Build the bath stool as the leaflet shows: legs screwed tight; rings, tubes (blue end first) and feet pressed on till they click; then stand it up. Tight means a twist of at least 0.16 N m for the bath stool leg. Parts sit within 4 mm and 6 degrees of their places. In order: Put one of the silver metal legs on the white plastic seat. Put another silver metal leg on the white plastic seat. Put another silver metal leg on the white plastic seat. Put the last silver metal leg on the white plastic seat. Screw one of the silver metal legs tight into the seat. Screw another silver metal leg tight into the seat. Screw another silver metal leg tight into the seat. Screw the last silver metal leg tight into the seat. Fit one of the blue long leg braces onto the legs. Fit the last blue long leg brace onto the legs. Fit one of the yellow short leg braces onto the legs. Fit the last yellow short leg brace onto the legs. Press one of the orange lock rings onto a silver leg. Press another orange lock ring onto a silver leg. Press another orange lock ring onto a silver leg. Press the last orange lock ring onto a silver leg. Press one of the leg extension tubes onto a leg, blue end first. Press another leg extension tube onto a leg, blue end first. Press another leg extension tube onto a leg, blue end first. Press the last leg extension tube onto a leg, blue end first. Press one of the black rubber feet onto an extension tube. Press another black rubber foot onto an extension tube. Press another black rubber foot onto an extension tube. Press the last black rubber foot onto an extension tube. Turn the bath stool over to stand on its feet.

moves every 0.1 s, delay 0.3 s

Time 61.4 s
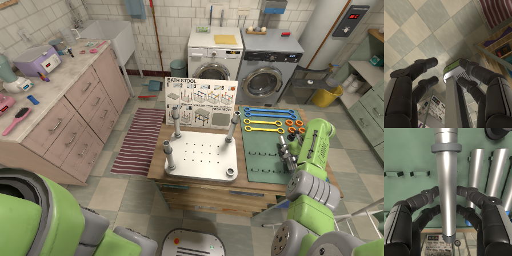C552 R625685345498600503600502492021t518482646i518519646m482519645r482482646e582614281 L359662284500600500568500573034t518525647i518475647m482475647r482525647e429619259 E508552

R458483493525476526500
R450483492529476526500
R445483490533478525500
R443482489535481524500
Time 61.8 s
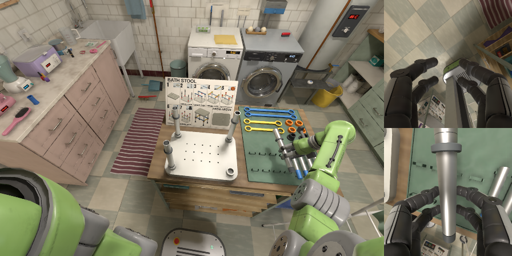C552 R614673345468592521594527522021t518482646i518519646m482519645r482482646e583613275 L359662284500600500568500573034t518525647i518475647m482475647r482525647e429619259 E508552

R442481487536485521500
R442481485536489519500
R441482483535492518500
R442483482532495516500
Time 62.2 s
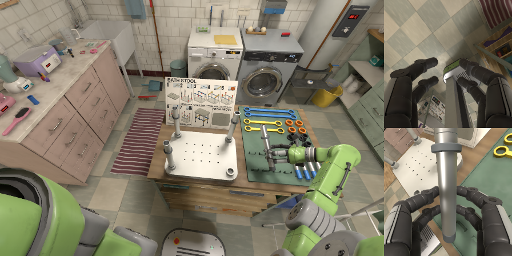C552 R589664342432559544569533564021t518482646i518519646m482519645r482482646e577618263 L359662284500600500568500573034t518525647i518475647m482475647r482525647e429619259 E508552

R445489481528498514500
R450496481523500511500
R463507484515501508500
R478516489507501505500
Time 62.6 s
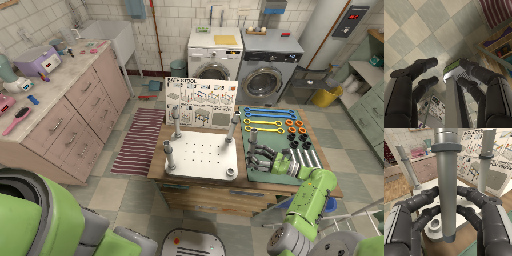C552 R563656335418517555557510581021t518482646i518519646m482519645r482482646e564625250 L359662284500600500568500573034t518525647i518475647m482475647r482525647e429619259 E508552

R490522495503500503500
R498523498
R501514499
R501504499
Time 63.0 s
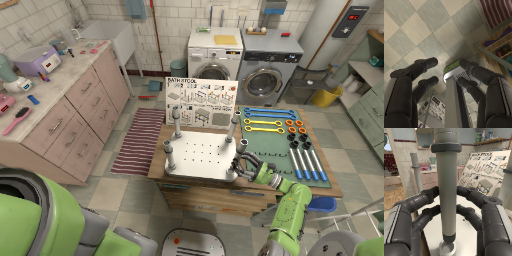C552 R550659330419499558558500581021t518482646i518519646m482519645r482482646e554630241 L359663285500600500568500573034t518525647i518475647m482475647r482525647e429619260 E508552

R500500499
Rm500473488
hold
R500501498
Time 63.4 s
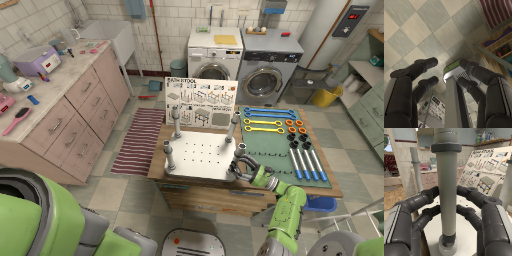C552 R549665330418498558558500582021t518482646i518519646m482519645r482482646e555632242 L359662284500600500568500573034t518525647i518475647m482475647r482525647e429619259 E508552

R500504497
R501504497
R501503499
R501504499
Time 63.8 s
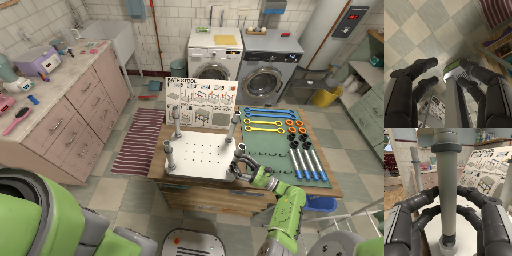C552 R549665330418498558558500582021t518482646i518519646m482519645r482482646e555632242 L359662284500600500568500573034t518525647i518475647m482475647r482525647e429619259 E508552

R500505499
R500505499
R500504499
R501502499
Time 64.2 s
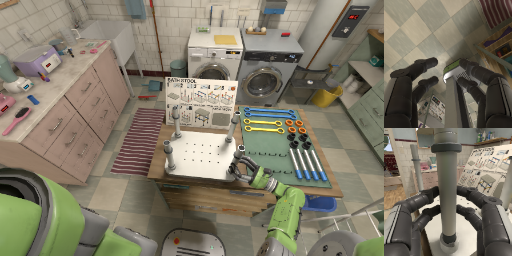C552 R549667330418498558558500582021t518482646i518519646m482519645r482482646e555632242 L359662284500600500568500573034t518525647i518475647m482475647r482525647e429619259 E508552

hold
hold
hold
R500503499
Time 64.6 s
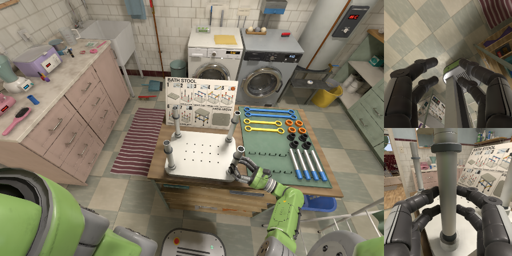C552 R549669329418498558558500582021t518482646i518519646m482519645r482482646e556633243 L359662284500600500568500573034t518525647i518475647m482475647r482525647e429619259 E508552

R500507499
hold
R500502499499500500500
hold
hold
